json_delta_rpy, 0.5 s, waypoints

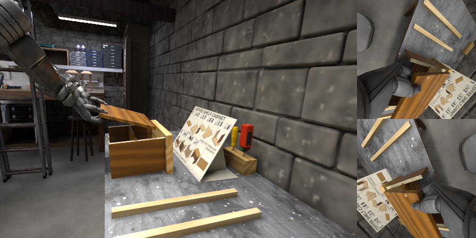R 475 -123 273, 93 37 -1, 3 -9 -100, 7, tips 14 45 103, 17 65 105, 3 63 105, -10 60 102, -23 61 91. L 474 109 274, 93 -36 -1, -2 -9 100, 7, tips 13 -41 103, 17 -62 105, 4 -61 105, -10 -57 102, -23 -74 92. Base. Camera 485 -951 406, 34 92 -19, 94 -33 5

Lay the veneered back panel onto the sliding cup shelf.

{"right": {"position": {"x": -13.5, "y": -5.3, "z": -51.7}, "rotation": {"roll": -0.9, "pitch": -0.2, "yaw": -0.4}, "grip": 0.00, "thumb": {"thumb_x": -3.0, "thumb_y": 28.9, "thumb_z": -20.9}, "index": {"index_x": 0.4, "index_y": -14.9, "index_z": -2.7}, "middle": {"middle_x": 0.8, "middle_y": -9.5, "middle_z": -1.6}, "ring": {"ring_x": 0.0, "ring_y": -4.9, "ring_z": -0.9}, "little": {"little_x": -0.1, "little_y": 0.0, "little_z": 0.0}}, "left": {"position": {"x": -12.3, "y": -5.1, "z": -55.4}, "rotation": {"roll": -0.8, "pitch": -0.2, "yaw": -0.5}, "grip": 0.00, "thumb": {"thumb_x": -2.6, "thumb_y": -26.6, "thumb_z": -17.9}, "index": {"index_x": 0.2, "index_y": 15.6, "index_z": -3.3}, "middle": {"middle_x": 0.3, "middle_y": 3.0, "middle_z": -0.3}, "ring": {"ring_x": 0.4, "ring_y": 4.4, "ring_z": -1.1}, "little": {"little_x": 0.0, "little_y": -0.4, "little_z": 0.2}}, "base": {"forward": 0.0, "left": -0.2, "turn_left": 0.0}}
